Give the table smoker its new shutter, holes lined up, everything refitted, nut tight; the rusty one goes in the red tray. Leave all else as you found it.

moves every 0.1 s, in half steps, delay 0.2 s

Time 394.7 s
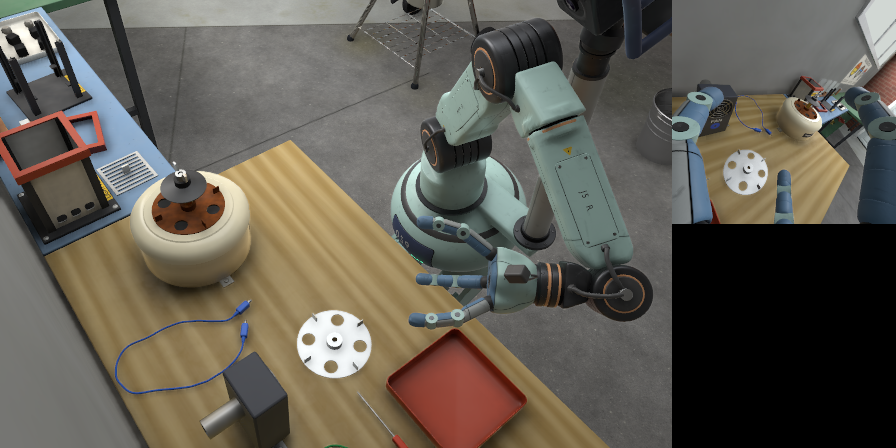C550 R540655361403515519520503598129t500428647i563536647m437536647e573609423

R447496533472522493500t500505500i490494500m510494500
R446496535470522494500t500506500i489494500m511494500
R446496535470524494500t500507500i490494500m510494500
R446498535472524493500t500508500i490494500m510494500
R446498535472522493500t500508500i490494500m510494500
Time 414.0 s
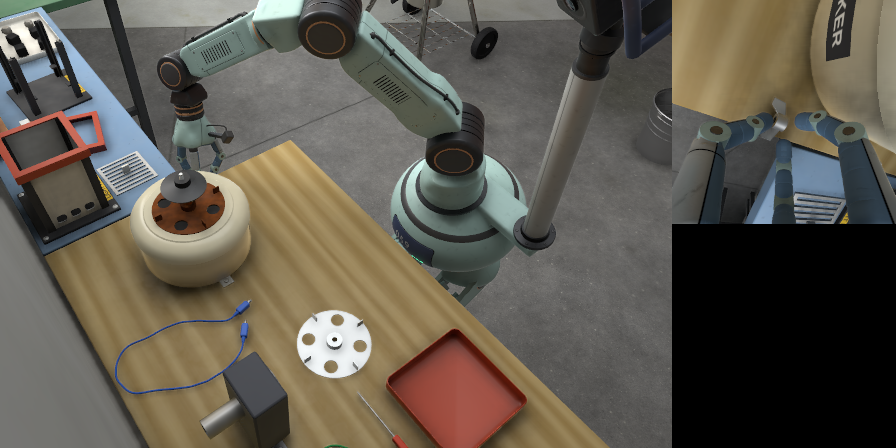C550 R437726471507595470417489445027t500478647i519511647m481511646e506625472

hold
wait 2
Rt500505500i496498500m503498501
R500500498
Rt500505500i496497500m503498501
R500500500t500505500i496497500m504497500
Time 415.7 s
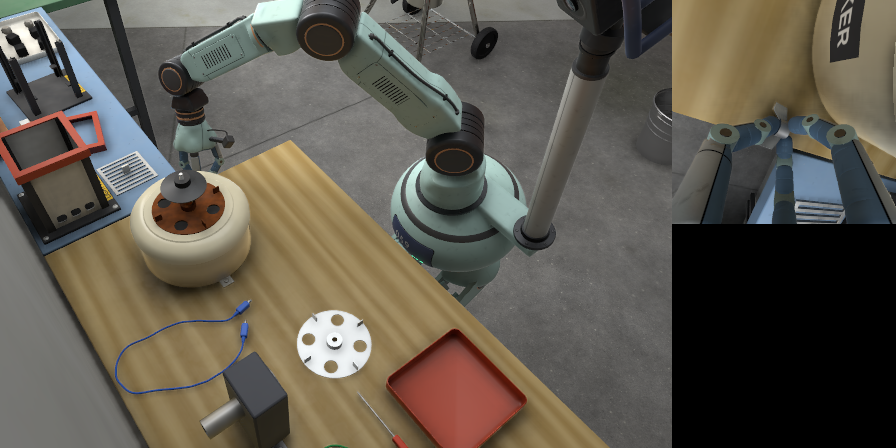C550 R437728471507595470417489445012t500486646i512507646m488508646e506626472

R530484506i496496498
R553490508t500506497
R567496507i496495497
R572498504
R571498500t500507497i495494497m507493496
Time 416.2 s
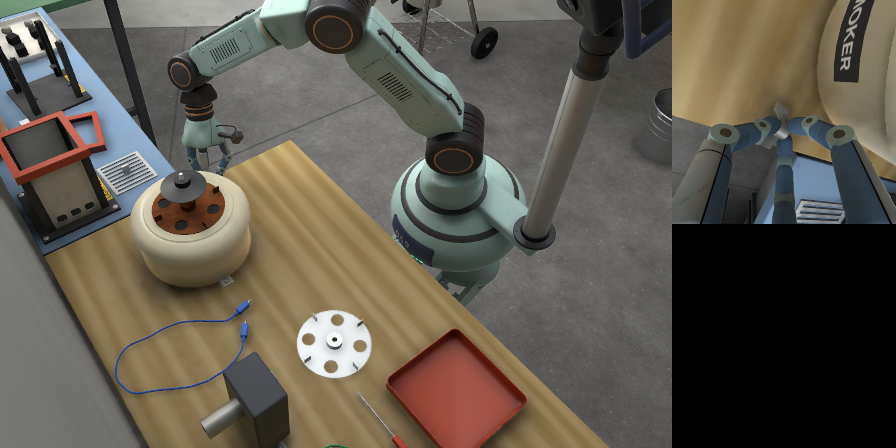C550 R443725472507595470417489445011t500486646i511507646m488508646e511621471

R571498496t500508497i494494496m508493495
R572498492t500509496m509492494
R571500488
R561504488i494494496m508492495
R537510493t500508497i495494497m506493496
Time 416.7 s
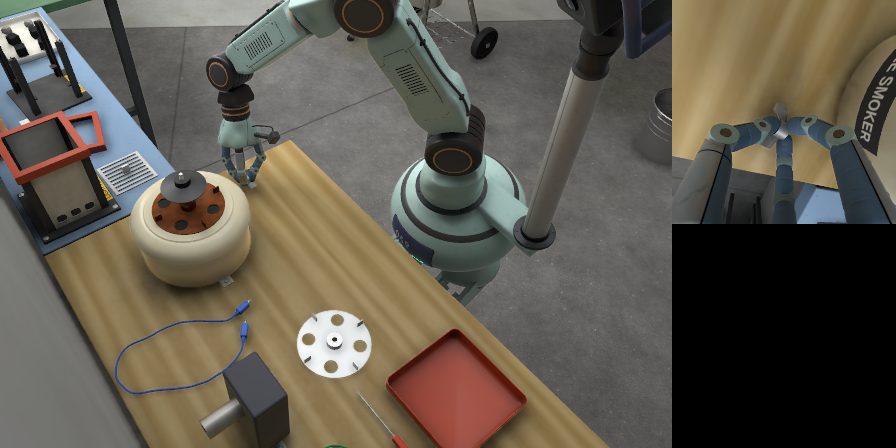C550 R463725472507595470417488445011t500486646i511506646m489507646e523612469

R518510497t500506497i498496498m504494497
R506506499500498498500
Rm504494497
Rt500507497
hold
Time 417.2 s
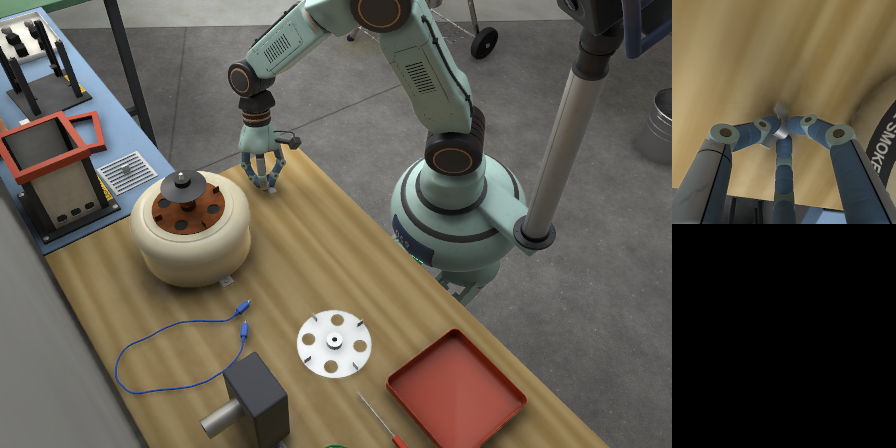C550 R472727470507595470418489445011t500486647i511506646m488507646e528609467

R500502500
R500504500
R500506500
R500506500
R500504500t500508496i498498499m505493496
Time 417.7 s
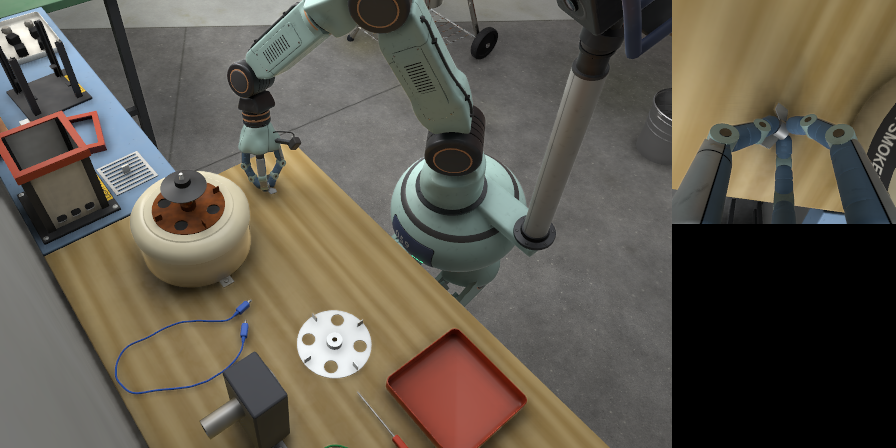C550 R472727470508595470418489444011t500486646i511505645m488507646e527609467

R500504500
R500500500
hold
hold
hold
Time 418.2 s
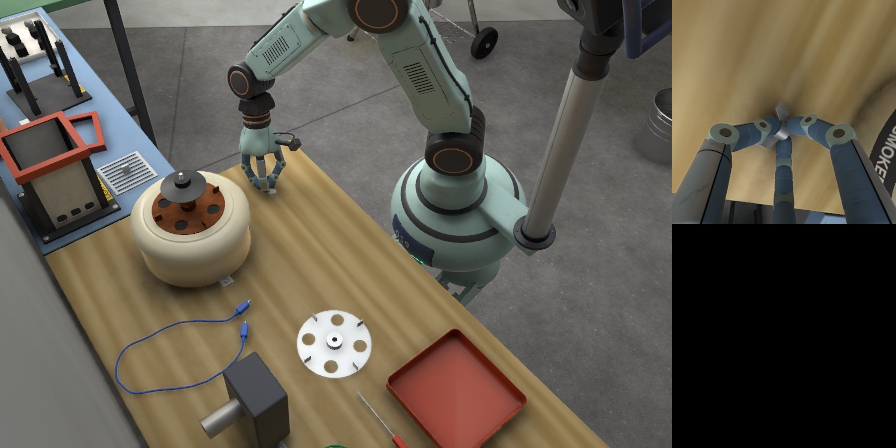C550 R472728470508595470418489444011t500486646i511506645m487507646e527609467

hold
hold
Rt500504499i499499500m504496498
R500498500t500501500i500499500m500499500
Rt500498500i502501500m498501500
R500496500t500496500i504502500m497502500
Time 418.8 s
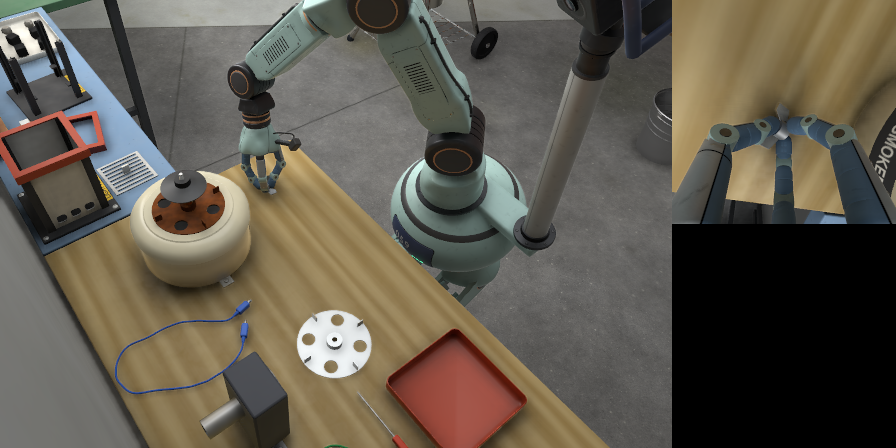C550 R472728470508595470418489444012t500486646i511506645m487507646e527609467

R500486500t500491499i509505500m492504499
R502476500502500502500t500485500i512507501m489507500
R509472494511500504500t500489500i510506501m491505500
R516474489522500506500t500494500i507504501
R526486485530500506500
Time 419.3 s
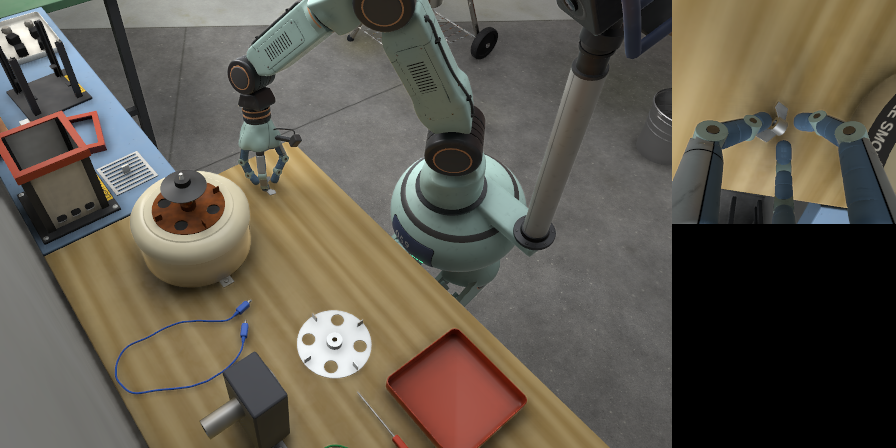C550 R472724470507596471418489444034t500474646i520511646m478512646e529608467

R528498484532500506500
R522502486528500507500i501501500
R514502489522500506500
R509500494
hold
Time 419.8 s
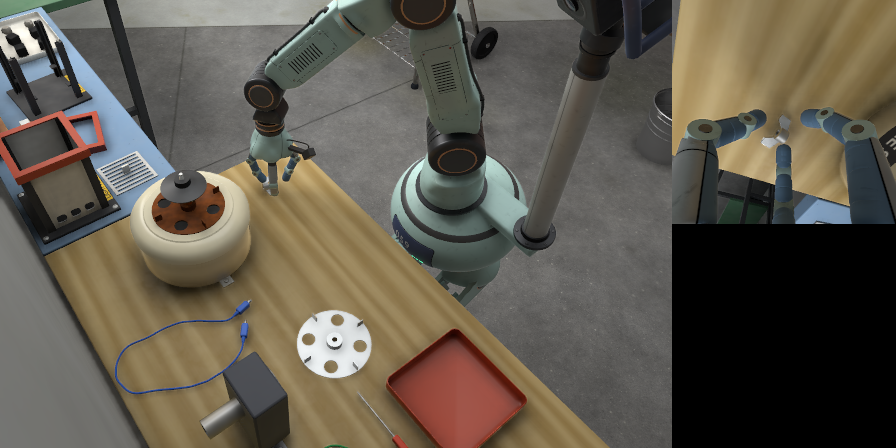C550 R478722467501600497418498443042t500471646i525514647m475514646e542603460

R500500500500500500500
hold
hold
R498504502
R497508505
R498508502
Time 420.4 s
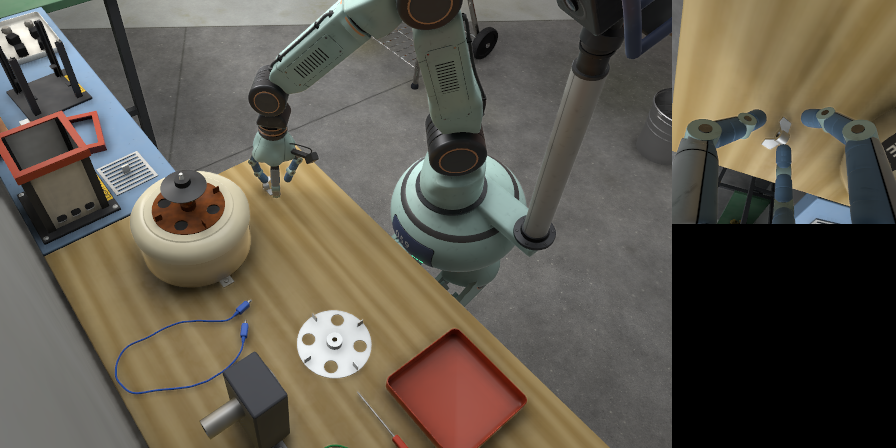C550 R479722466500600500418500443042t500471646i525514647m475514646e544602460

R500506500
R500504500
R500504500
hold
R500502500
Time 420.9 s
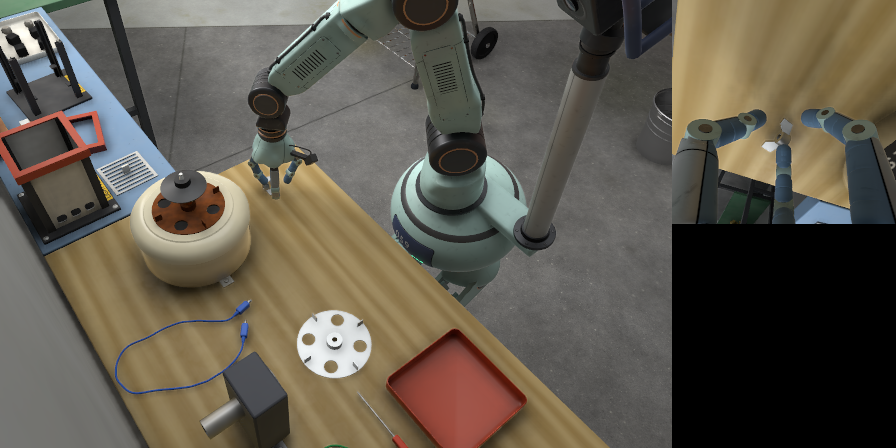C550 R479724467500600500418500443042t500471646i525514647m475514646e542603460

R500502500
R500502500
R500504500
R500500500
Rm499501501
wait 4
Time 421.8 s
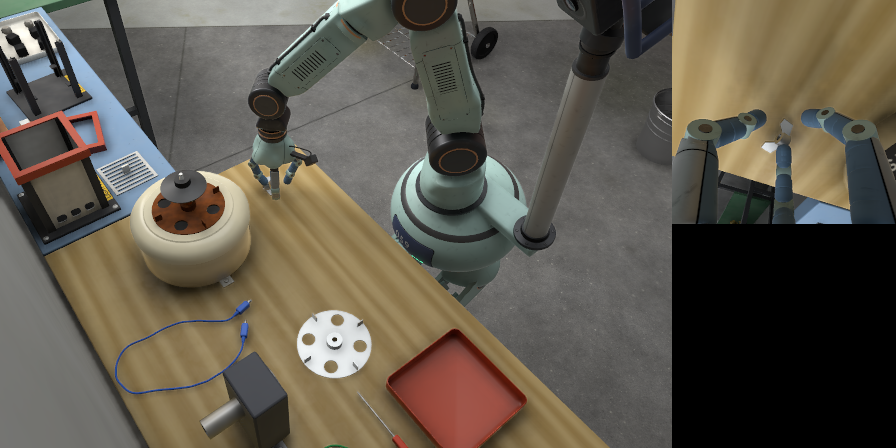C550 R479724467500600500418499443042t500471646i525514647m475514646e542603460

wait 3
R498502498
R495502497
R493502497
R493500497
R493500495
R491502496
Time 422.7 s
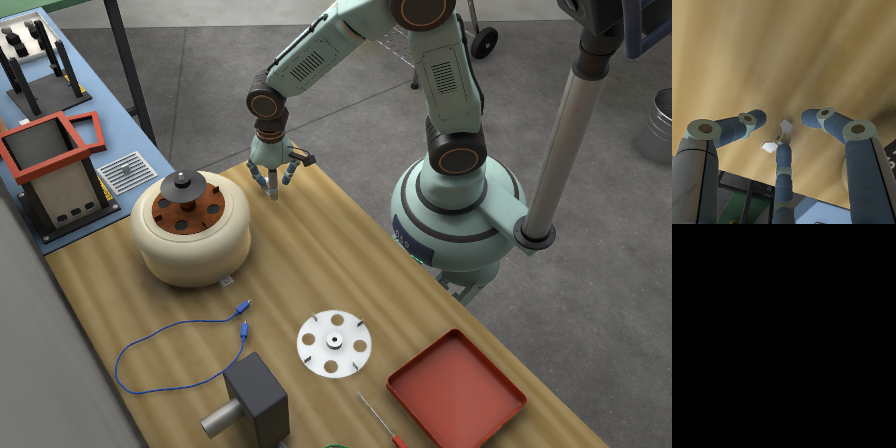C550 R477724466500600500418499443042t500471646i525514647m475514646e541603460

R491502496
R493502497
R493502497
R493502497
R493502497
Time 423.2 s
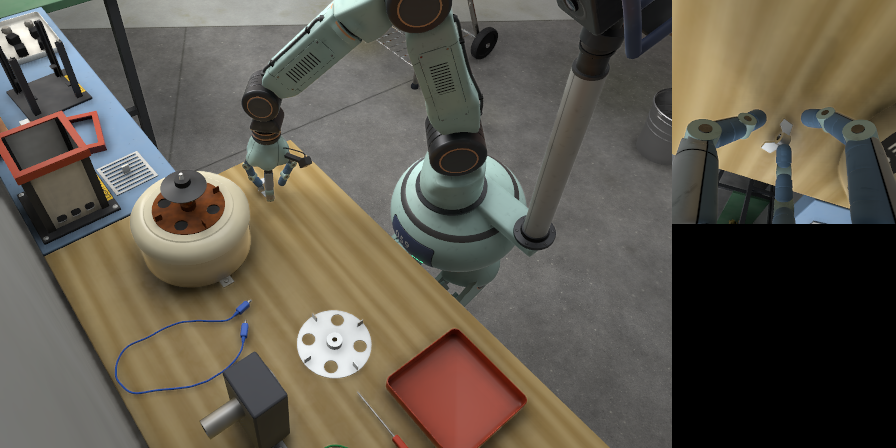C550 R475724465500600500418499443042t500471646i525514647m475514646e540604460

R493502497
R493502497
R493502497
R493500495
R491496496
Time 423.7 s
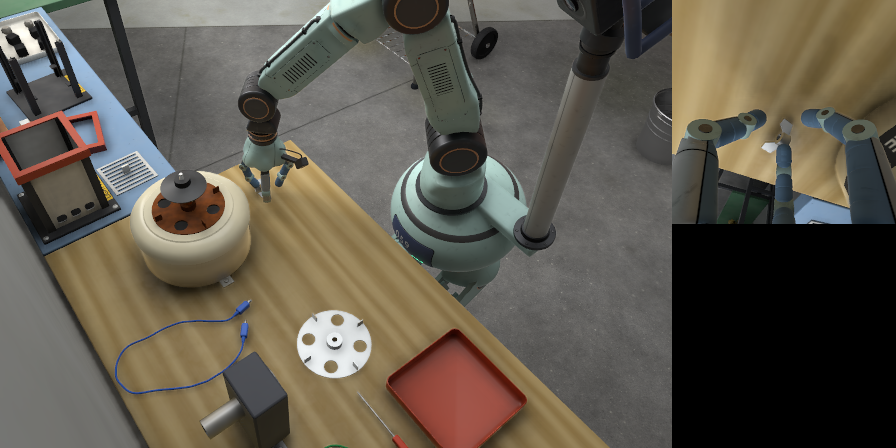C550 R474724465500600500418499443042t500471646i525514647m475514646e539604459

R491490498
R496488499
R498488498
R498492500
hold
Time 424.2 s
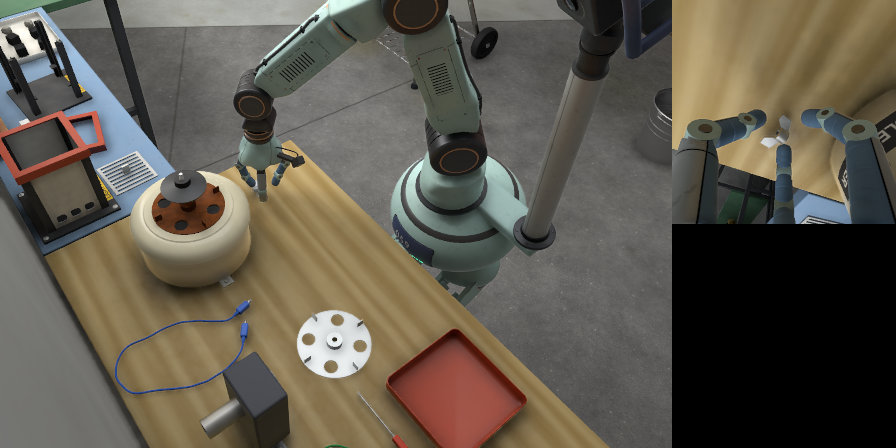C550 R472722464500600500418500443042t500471646i525514647m475515647e538604459

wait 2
R500502498
R500506498
R500508498
R500510498
R500508500
